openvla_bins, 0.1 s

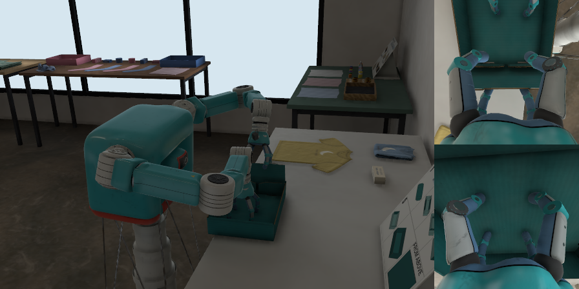R 89 241 1517, 5 93 36, 89 -20 41, 92, tips 0 -53 123, 53 0 123, 0 53 123, -53 0 123. L 151 77 1641, -7 100 1, -86 -6 -50, 79, tips 0 46 123, 46 0 123, 0 -46 123, -46 0 123. Base. Camera 781, -4 -93 -35

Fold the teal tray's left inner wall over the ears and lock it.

128 128 128 128 128 128 185 128 128 128 128 128 128 128 128 128 128 128 128 130 126 135 118 128 130 158 128 128 128 128 128 128 128 128 128 128 128 128 128 128 128
